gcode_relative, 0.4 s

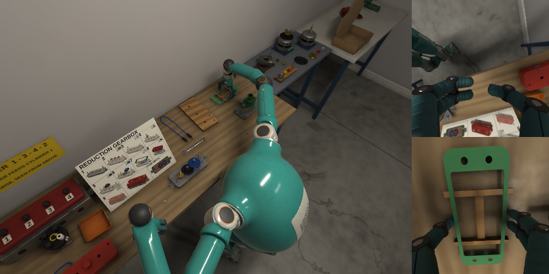R 488 -641 20, 0 1 -100, -96 28 1, 94, tips 0 -56 146, 12 56 147, -12 56 146. L 297 397 198, -1 0 -100, 62 78 -1, 22, tips 0 20 129, 12 -19 130, -12 -19 130. Base. Camera 10 514 1195, 28 -52 -81, -87 -50 2

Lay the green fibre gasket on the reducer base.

T1 G91 G1 X0.0 Y0.0 Z0.0 A0.0 B0.0 C0.0 S87.0
T1 M100 (thumb) 0.0 -1.4 0.0
T1 M100 (index) 0.0 -6.8 -0.1
T1 M100 (middle) 0.0 -5.1 -0.1
T2 G91 G1 X0.0 Y0.0 Z0.0 A0.0 B0.0 C0.0 S22.2
